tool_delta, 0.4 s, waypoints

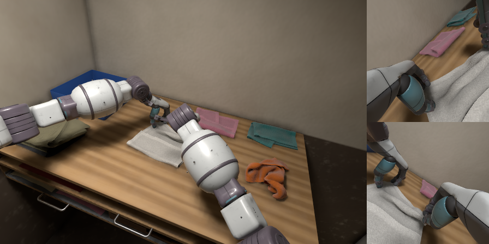R 77 609 744, 8 98 18, 40 -20 90, 0, tips 22 45 154, 30 63 155, 5 59 153. L -67 660 896, -1 100 -1, -70 -2 -71, 43, tips 21 -26 154, 30 -90 155, 6 -89 154. Base. Camera 683, 5 58 81, 100 -9 0

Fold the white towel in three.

R500501500t504538483i499474488m501492495 L499501504499500500486t500492500i500508500m500508500 B500500500
